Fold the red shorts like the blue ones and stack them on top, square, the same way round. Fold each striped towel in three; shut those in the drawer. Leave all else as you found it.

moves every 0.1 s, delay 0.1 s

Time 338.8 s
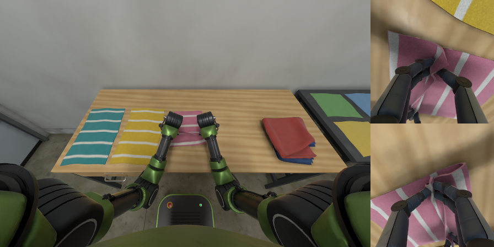C555 R528679354500600500477500403003t500490645i512510647m488510646e548658262 L481679354501600500475500597000t500508645i512494646m488491647e455657263 E500554

R500500505t500476501i500522500m500521501 L499500506t500525501i500477500m500477500
R500499504t500484501i500515501 L500500506t500517501i500483501m500484501
R500499503t500495500i500507500m500506500 L500499505t500507500i500491500m500493500
R500499502i500501500 L500499503
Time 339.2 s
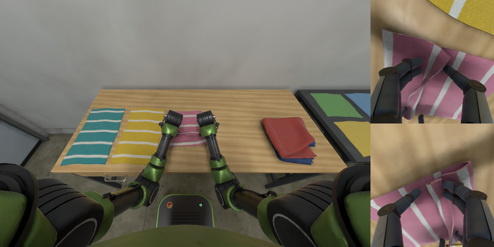C555 R528679356500600500477500403046t500468645i512530646m488530647e548657263 L481679356501600500475500597044t500532645i512471647m488470647e455656265 E500554

Li500499500
hold
hold
R498502500 L500500501
R498503502 L500501504
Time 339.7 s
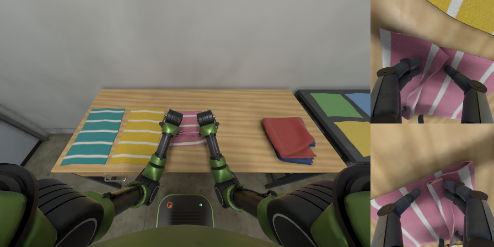C555 R528679356500600500477500403046t500468645i512531646m488531646e548657263 L481679357501600500475500597046t500532645i512469647m488470646e455656266 E500554

R498503505 L500500508
R498501509 L499500511
R498500512m500499500 L499499512
R499499514 L499500512
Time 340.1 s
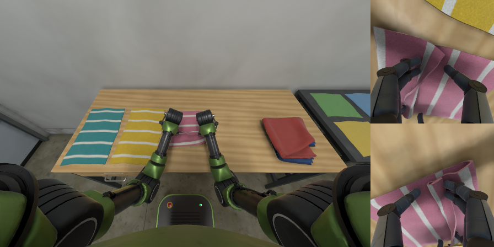C555 R527680359500600500477500403046t500468645i512531646m488531646e547657265 L481679360501600500475500597046t500532645i512469647m488470646e456655268 E500554

R499499514 L499499513
R499499514 L499499513
R499499514 L499499513
R499500514m500498500 L499499513
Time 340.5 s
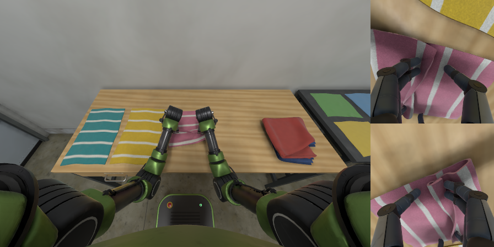C555 R527679363500600500477500403046t500468645i512531646m488531646e546655269 L481679364500600500475500597046t500532645i512469647m488470646e456654271 E500554

R499499514 L499499513
R499499514 L499499513
R499499514 L499499512
R499499515 L499499512
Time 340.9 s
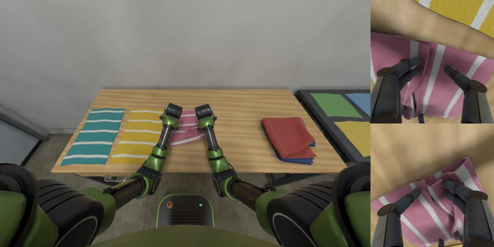C555 R527679368500600500477500403045t500468645i512531646m488530646e545654273 L480679369501600500475500597046t500532645i512469647m488470646e457653274 E500554

R499499515 L499499511
R499498516 L499499510
R499498516 L499498510
R499499516 L499498510
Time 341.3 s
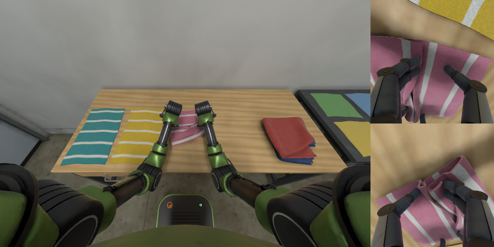C555 R526679373500600500477500403045t500468645i512531646m488530646e544652277 L480679372501600500475500597046t500532645i512469647m488470646e458651278 E500554

R499499516 L499498510
R499499515 L499499510
R499498511 L499499507
hold
